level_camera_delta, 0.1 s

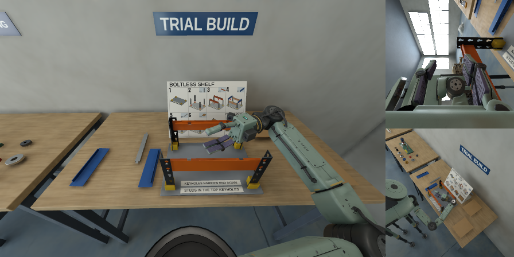R 57 280 284, -91 4 -41, 4 100 2, 59. Base. Head -2 40. Camera 504, 0 64 77, 100 0 0

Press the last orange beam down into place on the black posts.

R484492479509496481460 B500500500
